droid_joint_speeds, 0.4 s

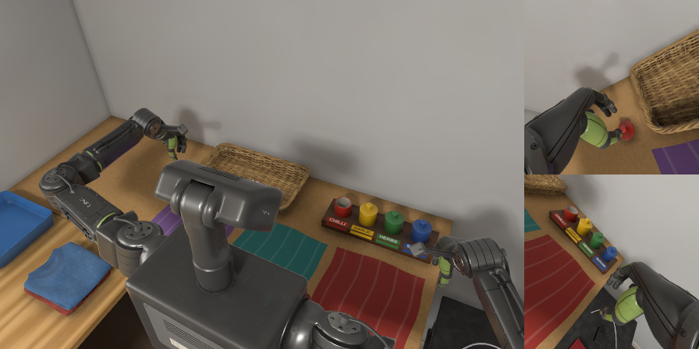R joints 60 92 -50 126 84 -62 21, 396 -340 140, 0 0 -100, 96 29 1, 43, tips 15 18 124, 24 76 126, 6 76 125, -10 40 66, -22 39 59. L joints 77 83 -73 91 73 -61 26, 494 528 107, 0 0 -100, -96 -27 0, 31, tips 15 -23 124, 23 -70 125, 6 -70 125, -10 -40 66, -21 -39 59. Torso joints 328. Base. Camera -290 -307 971, 63 41 -66, 51 -86 -5

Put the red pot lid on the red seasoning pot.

[0.00, 0.00, 0.00, 0.00, 0.00, 0.00, 0.00, 0.55, 0.000, 0.000, 0.000, 0.000, 0.000, 0.000, 0.000, 0.000, 0.000, 0.000, 0.000, 0.000, 0.000, 0.000, 0.000, -0.23, 0.00, -0.11, -0.10, -0.03, 0.34, 0.01, 0.67, 0.000, 0.000, 0.000, 0.000, 0.000, 0.000, 0.000, 0.000, 0.000, 0.000, 0.000, 0.000, 0.000, 0.000, 0.000, 0.000, 0.000, 0.000, 0.000]
